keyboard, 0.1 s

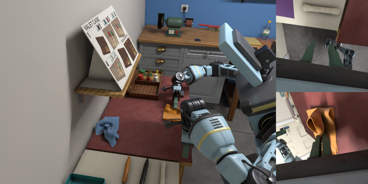R 239 785 1113, -15 50 -85, 10 87 49, 4. L 202 667 644, 0 100 -1, 26 1 97, 34. Base. Camera 818, 1 52 85, 100 -2 0

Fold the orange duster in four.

R> s1 z16
